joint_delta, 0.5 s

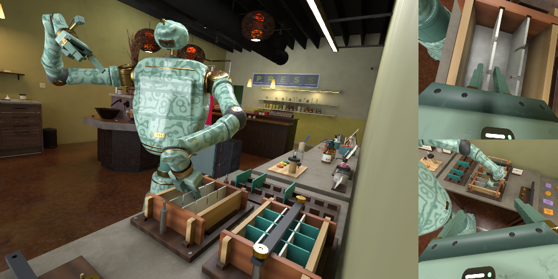R joints 73 58 -37 114 -90 96 -68, 396 -169 1329, 8 78 -62, 98 4 19, 110. L joints 62 28 -82 64 123 -132 61, 418 262 907, -49 23 -84, 42 91 0, 24. Torso joints 444. Base. Camera 1113 422 1245, -97 -18 -18, -20 98 10

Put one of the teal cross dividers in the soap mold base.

R500499500501499499501500 L540577487621588445582500 B500500500
